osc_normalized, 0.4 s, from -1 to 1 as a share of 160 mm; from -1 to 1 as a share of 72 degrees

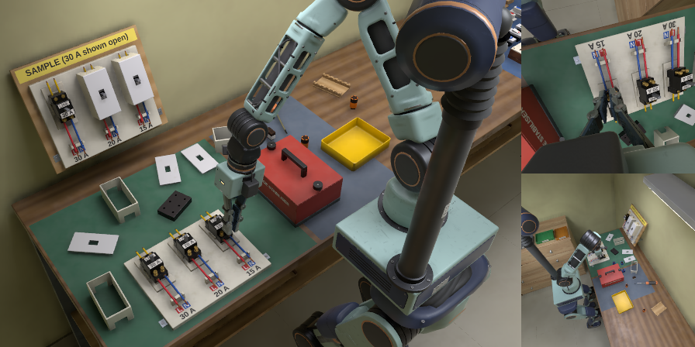R 317 281 871, 0 19 -98, -1 98 19, 7. Base. Camera -398 763 1920, 55 -44 -71, -62 -79 1

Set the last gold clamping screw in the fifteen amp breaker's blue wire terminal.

[0.000, -0.001, -0.011, 0.000, 0.000, 0.000, 0.75, 0.000, 0.000, 0.000]
